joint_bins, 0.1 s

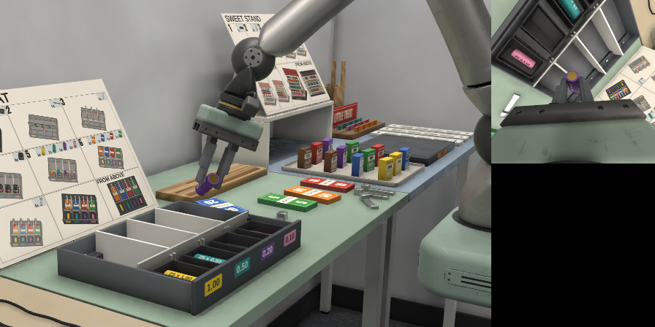R joints -27 21 8 110 9 30 67, 477 325 123, 21 29 -93, 60 71 36, 22. Torso joints 449. Base. Camera -153 1290 415, 49 -84 -22, -86 -50 2

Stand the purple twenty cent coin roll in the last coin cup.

118 127 124 130 116 128 132 1 128 128 128 128
